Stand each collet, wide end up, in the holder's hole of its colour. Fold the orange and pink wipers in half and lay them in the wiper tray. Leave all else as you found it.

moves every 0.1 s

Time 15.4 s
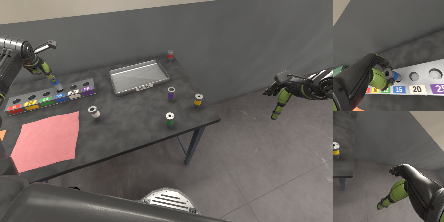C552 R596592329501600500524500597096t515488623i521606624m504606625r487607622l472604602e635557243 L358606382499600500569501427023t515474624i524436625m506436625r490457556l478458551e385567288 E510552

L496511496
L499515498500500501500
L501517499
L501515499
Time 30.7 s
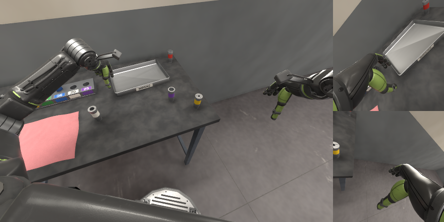C552 R596592329500600500524500597096t515488623i521606624m504606625r487607622l472604602e634557244 L437602374500600502517502401060t515491624i524415626m506416625r490459566l479461560e391574293 E510552

L553500498500512500500
L553500499500512500500m500498500e526505522
L553500499500512500500
L553500498500512500500
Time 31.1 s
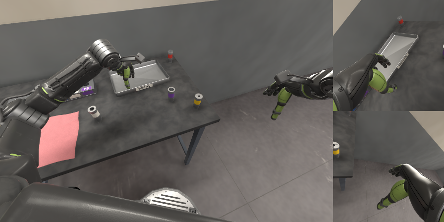C552 R596592329500600500524500597096t515488623i521606624m504606625r487607622l472604602e634557244 L461603374500600501498501400064t515492624i524414626m506414625r490459566l479461560e402577303 E510552

L553500498499512500500
L552500499499513499500
L553499499500513499500
L553500498500512500500
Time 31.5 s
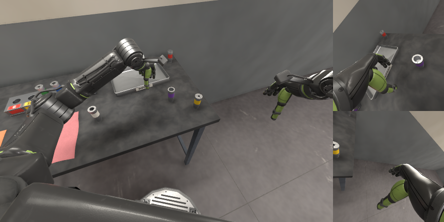C552 R596592329500600500524500597096t515488623i521606624m504606625r487607622l472604602e634557243 L485603373500600500478500402064t515493624i524414626m506414625r490459566l479461560e417579311 E510552

L552499498500512500500
L550500498500512499500e534496512
L542500499500510499500
L531500499500507500500
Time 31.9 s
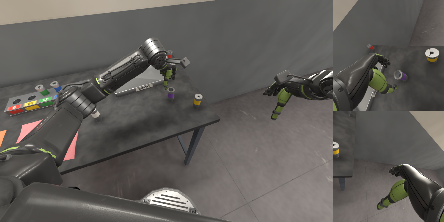C552 R596592329500600500524500597096t515488623i521606624m504606625r487607622l472604602e634557243 L506604373500600499462499408064t515493624i524414626m506414625r490459566l479461560e432578317 E510552

L516499499501504500500
hold
L498499499
hold
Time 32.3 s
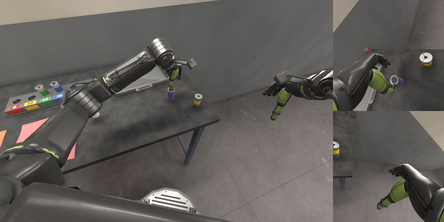C552 R596592329500600500524500597096t515488623i521606624m504606625r487607622l472604602e634557243 L511604373500600500459500409064t515493624i524414626m506414625r490459566l479461560e435578317 E510552

L499499499
hold
L498499499
L497500499
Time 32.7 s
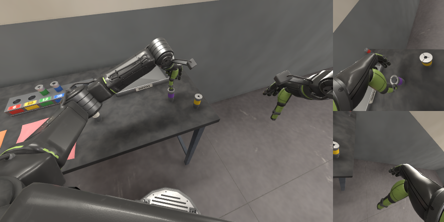C552 R596592329500600500524500597096t515488623i521606624m504606625r487607622l472604602e634557243 L511604373500600500459500409064t515493624i524414626m506414625r490459566l479461560e435578317 E510552

hold
hold
hold
L495506499
L491515498
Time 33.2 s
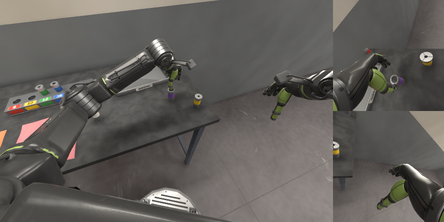C552 R596592329500600500524500597096t515488623i521606624m504606625r487607622l472604602e634557243 L510605373500600500459500409064t515493624i524414626m506414625r490459566l479461560e434579317 E510552

L490521497
L492523498t500495500i500504500m500505500
L496521499
L499518499t500490500i500510500m500510500
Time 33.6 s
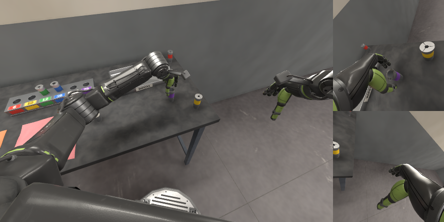C552 R596592329500600500524500597096t515488623i521606624m504606625r487607622l472604602e634557243 L507615373500600500459500409058t515489624i524416626m506417625r490459566l479461560e431584314 E510552

L500511499t500488500i500512500m500512500
L499505499t500489500i500512500m500512500
Lt500490500i500513500m500512500
Lt500491500i500506500m500506500
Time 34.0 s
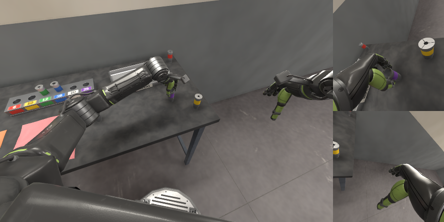C552 R596592329500600500524500597096t515488623i521606624m504606625r487607622l472604602e634557243 L507619373500600500459500409031t515477624i524430626m506431626r490459566l479461560e431586313 E510552

Lt500491500i500506500m500506500
Lt500496499i499505499m500504499
L499497499t502482494i498512496m500511495r500500497l500500498
L499486499t503469487i497518493m499517492
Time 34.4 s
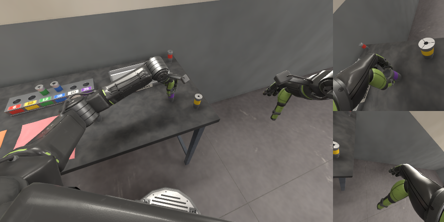C552 R596592329500600500524500597096t515488623i521606624m504606625r487607622l472604602e634557243 L507619373500600500459500409025t515474625i524435626m506434626r490459566l479461559e431585313 E510552

L497472499t504466486i498518493r500500497l501500497
L488462501500498499500t504463484i498520493m499519492r500500497l501499497
L477460503500495499500r500500497
L464471506500491500500i496520493r500500497l500500498e481485501
